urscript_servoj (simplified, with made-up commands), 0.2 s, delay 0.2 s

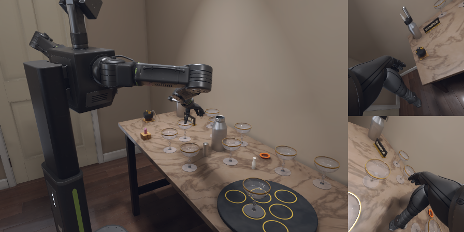R joints 87 53 -115 115 32 -52 82, 522 -185 179, 7 0 -100, 99 12 7, 81, tips 12 -20 98, 18 99 99, 3 100 99, -10 100 96, -24 97 79. L joints 21 108 -51 127 51 -27 54, 390 414 231, 0 0 -100, -100 0 0, 81, tips 13 10 103, 18 -89 104, 3 -90 105, -11 -90 102, -24 -88 86. Torso joints 834. Base. Camera -411 -1035 675, 64 68 -35, 72 -69 -2
right: servoj([1.5265, 0.9181, -2.0057, 1.9988, 0.5499, -0.9065, 1.4369])
right: rq_move(0)
right: set_thumb([0.012, -0.020, 0.098])
right: set_index([0.018, 0.099, 0.099])
right: set_middle([0.003, 0.100, 0.099])
right: set_ring([-0.010, 0.100, 0.096])
right: set_little([-0.024, 0.097, 0.079])
left: servoj([0.3595, 1.8904, -0.8863, 2.2119, 0.8940, -0.4764, 0.9491])
left: rq_move(0)
left: set_thumb([0.013, 0.010, 0.103])
left: set_index([0.018, -0.089, 0.104])
left: set_middle([0.003, -0.090, 0.105])
left: set_ring([-0.011, -0.090, 0.102])
left: set_little([-0.024, -0.088, 0.086])
set_torso([0.834])
set_base([0.000, 0.000, 0.0000])

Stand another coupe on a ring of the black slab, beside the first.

right: servoj([1.4831, 0.5929, -2.0048, 1.6806, 0.6463, -0.6976, 1.2728])
right: set_thumb([0.013, -0.020, 0.098])
left: servoj([0.3595, 1.8938, -0.8861, 2.2129, 0.8975, -0.4735, 0.9477])
set_base([0.000, 0.000, -0.0001])
